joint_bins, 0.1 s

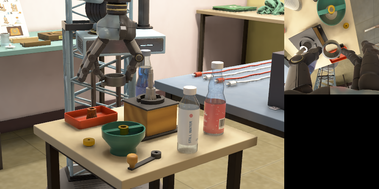R joints 58 57 77 102 119 -73 -49, 711 -116 1004, 2 -3 -100, -9 -100 3, 57, tips 0 -41 175, 30 99 175, 0 39 178, -30 99 175. Torso joints 495. Camera 2004 -420 1318, -92 28 -27, 28 96 1

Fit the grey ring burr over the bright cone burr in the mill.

125 125 132 126 133 123 127 71 128 128 128 128 128 128 128 128 128 128 128 128 128
